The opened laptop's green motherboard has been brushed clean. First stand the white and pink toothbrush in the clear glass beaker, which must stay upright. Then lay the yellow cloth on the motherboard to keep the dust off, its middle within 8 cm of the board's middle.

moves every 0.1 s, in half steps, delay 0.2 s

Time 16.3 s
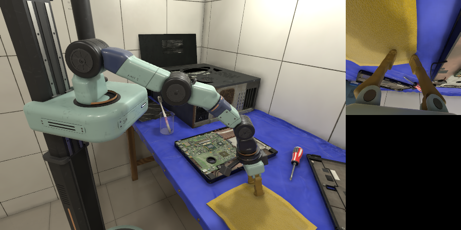C525 R571616362534594501496500600026e507535363

R499504501501500501492
R499504501501500501492
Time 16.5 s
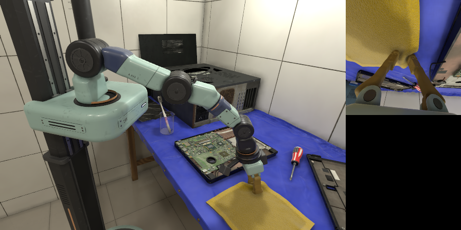C525 R571616362535594501496500600016e508535364

hold
R500502500500500500495
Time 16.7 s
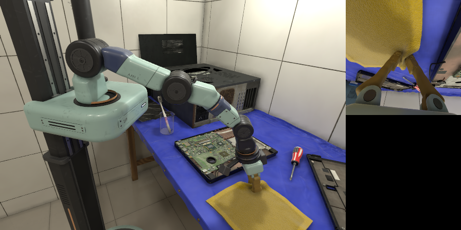C525 R571616362534594502496500600007e507535363

hold
hold
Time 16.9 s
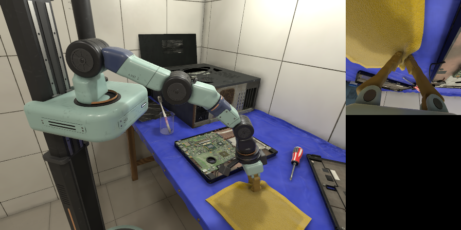C525 R571616362534594502496500600004e507535363

R497484508500498500500
R491464520500496500500
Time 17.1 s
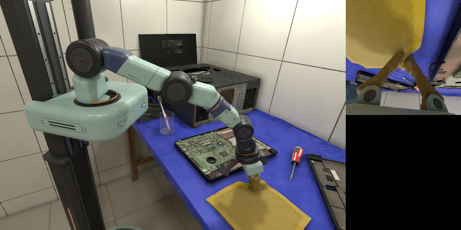C525 R571616362534594501496500600004e507535363

R483444534500492500500
R473438549501488501500
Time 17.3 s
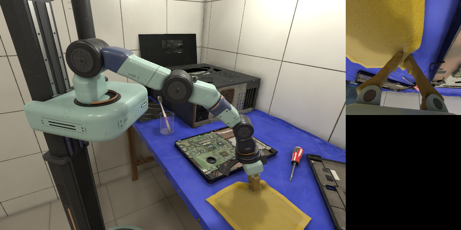C525 R571614363534594502495500600004e509527364

R463450568503484500500
R456468583503480500500
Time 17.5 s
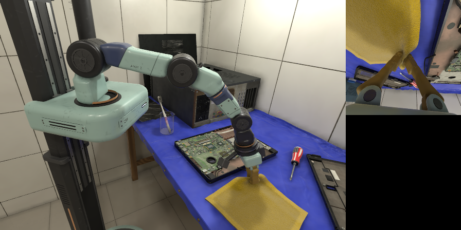C525 R569608367534594503492500600004e510516367

R453486592503478503500
R453496595503478503500
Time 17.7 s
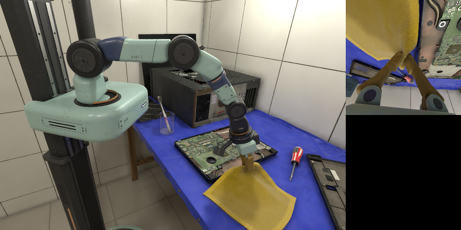C525 R563602377534594506484500599004e509509371

R452502596504478501500
R452502596504478501500
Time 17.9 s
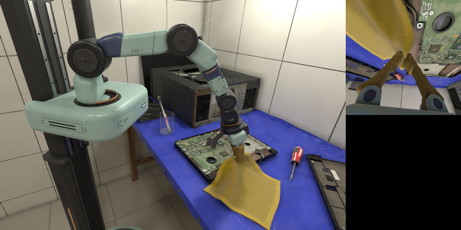C525 R559602385533594508478499598004e508506376

R453502597504476501500
R453502597504476501500
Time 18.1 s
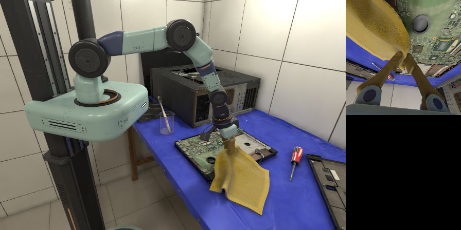C525 R554602395532594512471498596004e506504382

R454506596503478500500
R459510592503482500500
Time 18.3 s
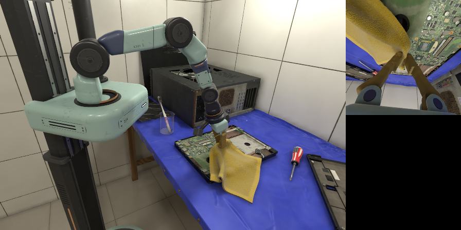C525 R548603405531594515463497593004e504504387

R464516581503486503500
R472518568503488503500
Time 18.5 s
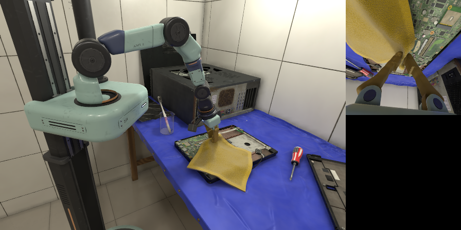C525 R543603414530594518456497590004e502505393

R479518555501492501500
R483516545500494500500
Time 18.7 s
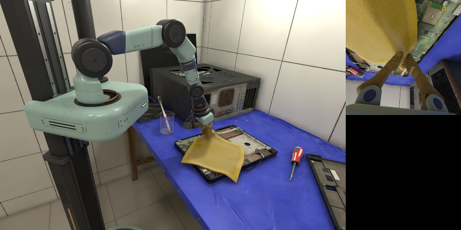C525 R539605422528594520452496588004e500507397

R489510531
R494506517
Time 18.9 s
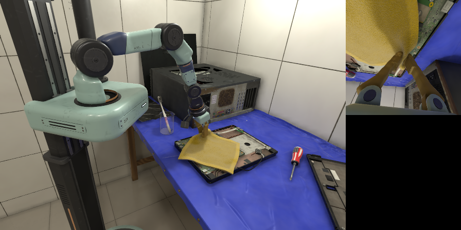C525 R537608427528594521450495586004e499509399

R497502508
R499500504
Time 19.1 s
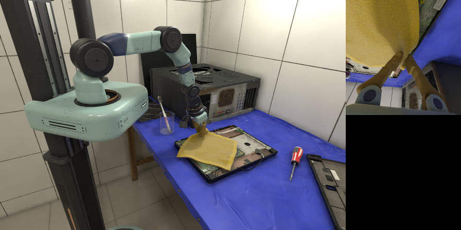C525 R536609429527594521449495586004e498510400

hold
hold
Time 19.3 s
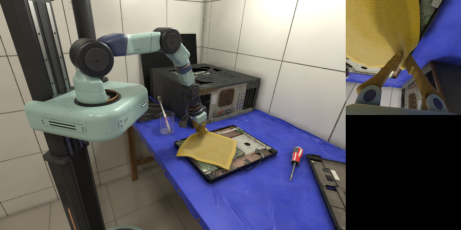C525 R536609430527594521449496586004e498510400

R500500500500498500536
hold
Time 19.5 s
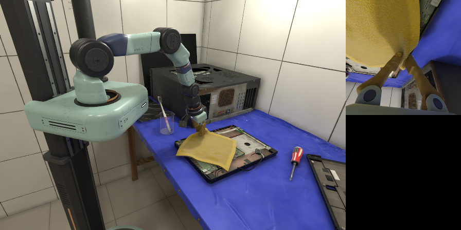C525 R536609430527594521449496586004e498510401

hold
hold
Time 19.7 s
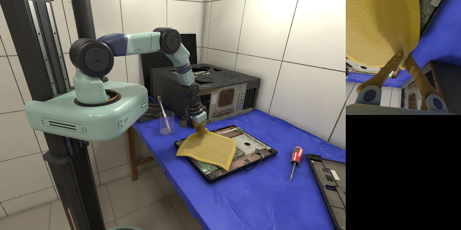C525 R536609430527594521449496586004e498510400

hold
hold
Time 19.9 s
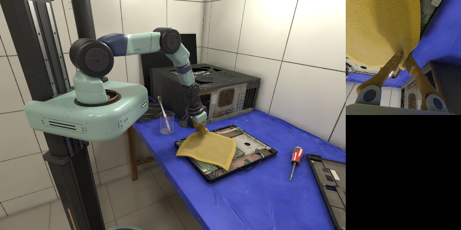C525 R536609430527594521449496586021e498510400

R499496499
R499482499
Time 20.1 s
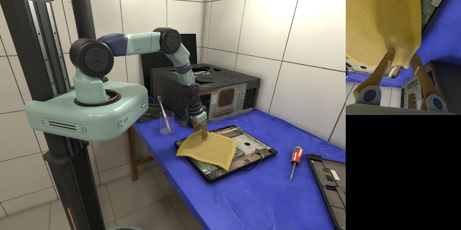C525 R536609430527594521448496586040e498510400

R500464500500500500540
R497442497
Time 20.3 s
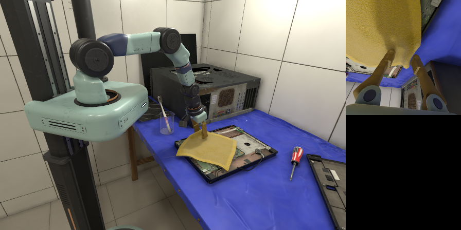C525 R536608430527594521448496586040e498509400

R493424496
R490410493
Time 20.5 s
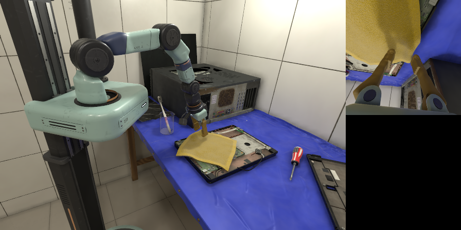C525 R536601430527594521448496586040e497503400

R489406491
R492422491
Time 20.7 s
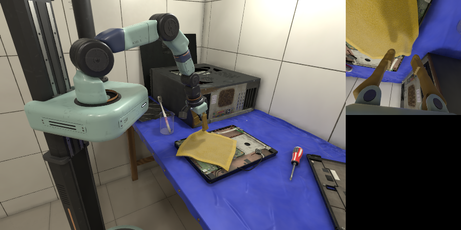C525 R534591429527594521448496586067e495495398

R494446494
R497470497
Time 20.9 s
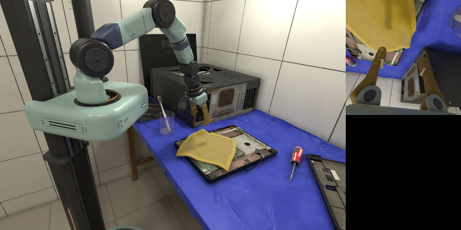C525 R534584428527594521448496586080e492488395

R499486499
hold
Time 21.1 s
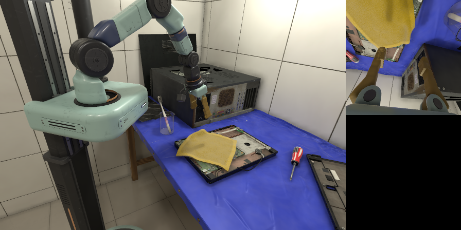C525 R533579428527594521448496586080e490485394

hold
hold
